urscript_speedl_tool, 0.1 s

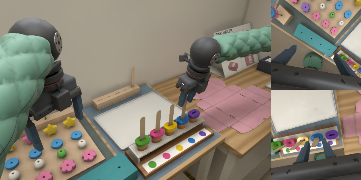R 179 425 594, -12 98 17, 82 0 58, 35. L -181 328 349, 0 100 0, 53 0 85, 110. Camera 601, -1 54 84, 100 1 0

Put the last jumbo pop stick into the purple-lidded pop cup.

speedl(in_tool([0.018, 0.000, -0.073, 0.00, 0.00, 0.00]), a=5) # right
rq_move(174) # right
speedl(in_tool([0.000, 0.000, 0.000, 0.00, 0.00, 0.00]), a=5) # left
rq_move(0) # left
